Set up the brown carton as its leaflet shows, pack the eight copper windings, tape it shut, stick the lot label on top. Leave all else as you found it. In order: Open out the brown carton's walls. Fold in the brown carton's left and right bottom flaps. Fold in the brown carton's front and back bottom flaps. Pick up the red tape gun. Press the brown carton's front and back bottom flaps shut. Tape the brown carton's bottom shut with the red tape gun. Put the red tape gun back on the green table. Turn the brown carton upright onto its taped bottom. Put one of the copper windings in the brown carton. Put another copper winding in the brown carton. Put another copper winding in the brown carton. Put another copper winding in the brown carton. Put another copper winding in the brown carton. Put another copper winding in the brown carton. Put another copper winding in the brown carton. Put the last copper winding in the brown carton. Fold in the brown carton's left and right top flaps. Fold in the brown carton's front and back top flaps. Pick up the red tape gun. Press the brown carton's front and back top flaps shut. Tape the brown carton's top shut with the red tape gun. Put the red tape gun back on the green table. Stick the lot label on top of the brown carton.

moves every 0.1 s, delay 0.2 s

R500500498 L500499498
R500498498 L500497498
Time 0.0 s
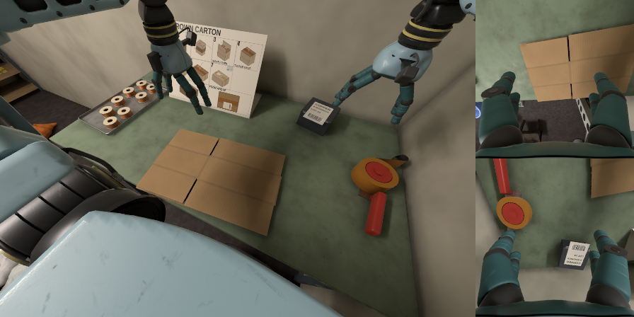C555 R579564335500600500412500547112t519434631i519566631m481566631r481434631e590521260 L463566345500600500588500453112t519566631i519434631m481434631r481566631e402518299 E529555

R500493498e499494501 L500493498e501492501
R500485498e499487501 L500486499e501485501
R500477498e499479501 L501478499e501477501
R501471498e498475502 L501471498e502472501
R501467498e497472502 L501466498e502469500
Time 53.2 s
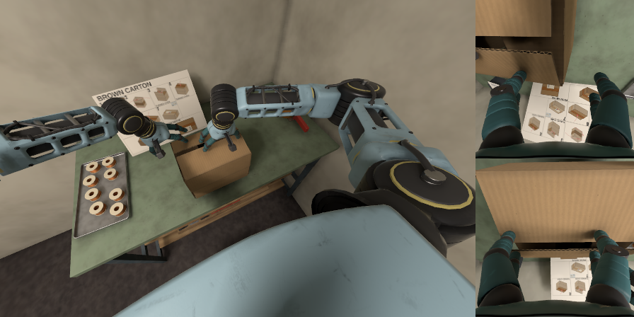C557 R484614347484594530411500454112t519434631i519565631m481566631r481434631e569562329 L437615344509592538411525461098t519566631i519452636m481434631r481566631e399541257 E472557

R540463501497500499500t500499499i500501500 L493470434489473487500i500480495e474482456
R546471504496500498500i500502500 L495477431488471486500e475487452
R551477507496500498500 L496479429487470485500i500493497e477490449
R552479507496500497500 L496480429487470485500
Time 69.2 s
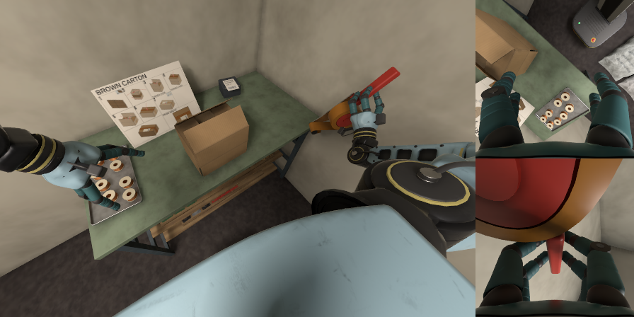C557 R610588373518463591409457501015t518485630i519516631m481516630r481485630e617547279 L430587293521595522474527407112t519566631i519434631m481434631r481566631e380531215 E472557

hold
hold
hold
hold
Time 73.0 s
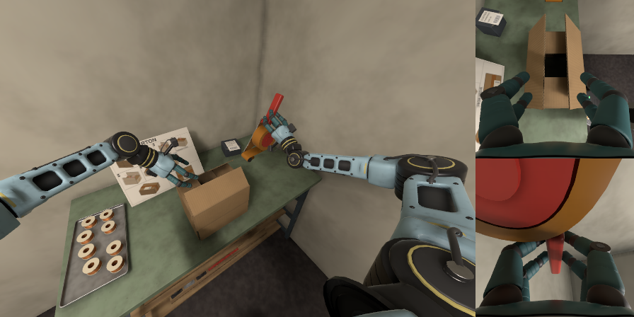C539 R534572412462464585427456448015t518485630i519516631m481516631r481485630e598562308 L454602356553577537557500418074t519545631i519455632m481455631r481545631e407551260 E473538

hold
hold
L499500500
hold
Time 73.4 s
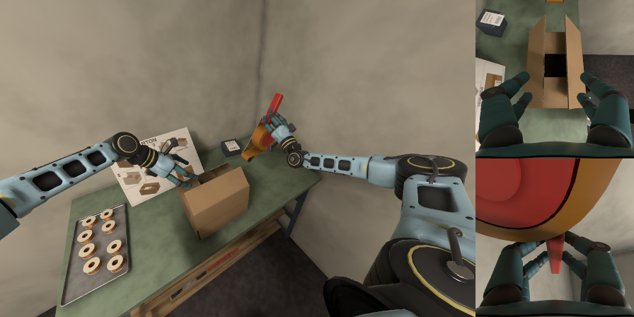C539 R534572412462464585427456448015t518485630i519516631m481516631r481485630e598562309 L454602356552577537558500418074t519545631i519455632m481455631r481545631e407551261 E473538

hold
L499499498
hold
hold
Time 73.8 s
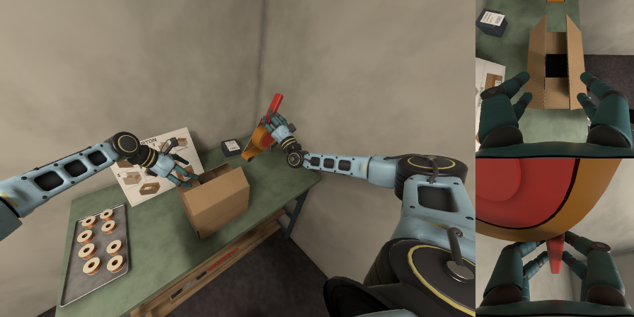C539 R534572412462464585427456448015t518485630i519516631m481516631r481485630e598562309 L453602357552577537558500418074t519545631i519455632m481455631r481545631e407551261 E473538

hold
R497521496e491504508 L502518499
R494544494e483511514 L504538500
R492564492e476518518 L506554502
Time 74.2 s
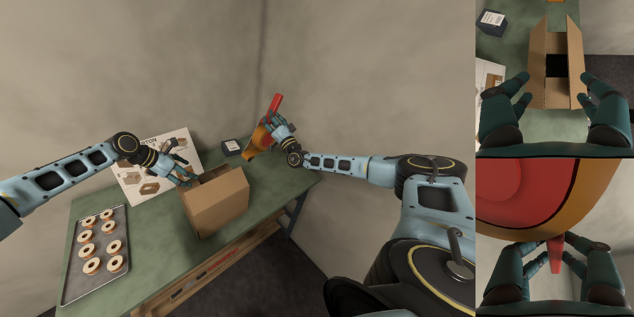C539 R534572412462464585427456448015t518485630i519516631m481516631r481485630e598562309 L453602357552577537558500418074t519545631i519455632m481455631r481545631e407552261 E473538

R491567493e472522519 L506557503
R492559493e473524516 L506549502
R493547492500501501500 L505539500
R492528491497501504500 L503525498r500498501
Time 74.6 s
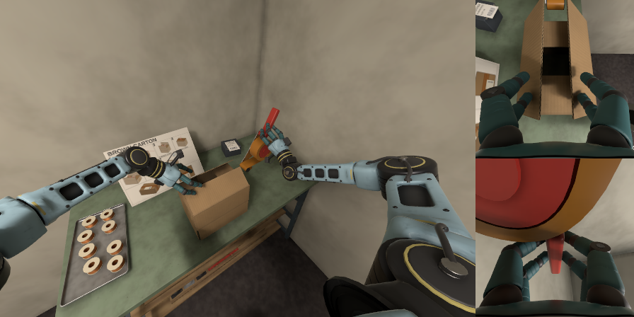C539 R532590411462463585427456448015t518485630i519516631m481516631r481485630e592566314 L455616358553577537557500418074t519545631i519455632m481455631r481546631e411559264 E473538

R489513490494501508500 L502515498
R487502491492500511500
R486499492492500511500
R490496494
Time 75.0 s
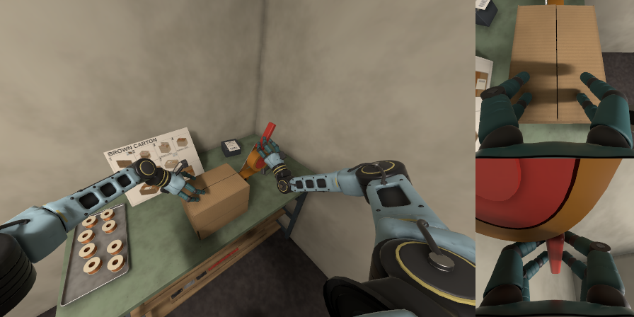C539 R529602409464464586429450450015t518485631i519516631m481516631r481485630e586572317 L456626360552577537557501418074t519545631i519455632m481454631r481544631e414565266 E473538

R493492496t501529484i500465476m500462475 L501506499
R495486498498499503500i500467478m500462476 Lm500501501
R497480499
R497477499
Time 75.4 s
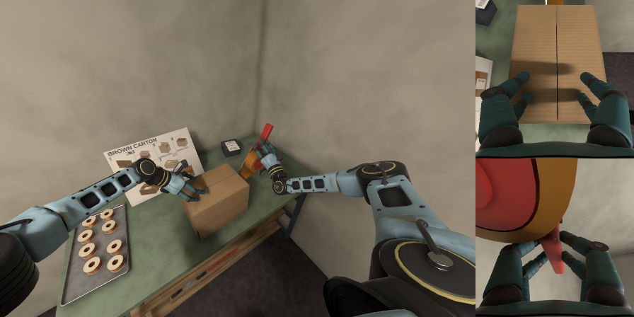C539 R526601407467466588432444453015t518481632i519512629m481516630r481484631e587571317 L456626360552577537557500418074t519545631i519455632m481455631r481545631e414565266 E473538

R498475498t501532483i500469479m500464477r500540472
R498474499 Lr500500502
R497475498500499501500
R492477495503499496500
